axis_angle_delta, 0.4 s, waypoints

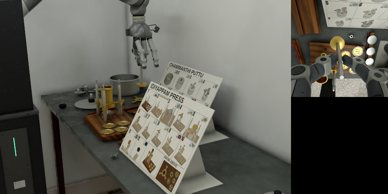R -155 -593 1073, -5 0 -100, -100 0 5, 5, tips 0 -16 175, 30 94 176, 0 13 177, -30 95 176. Base. Camera -1775 181 1437, 86 -42 -29, -45 -89 -3

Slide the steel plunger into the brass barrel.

position: 4.3 10.6 6.3; rotation: 0.13 0.15 -0.98 1.5; gripper: 0.0; thumb: 0.0 1.8 -0.8; index: 0.0 0.0 0.0; middle: 0.0 -2.6 -1.3; ring: 0.0 0.0 0.0
base: 0.0 0.0 0.0
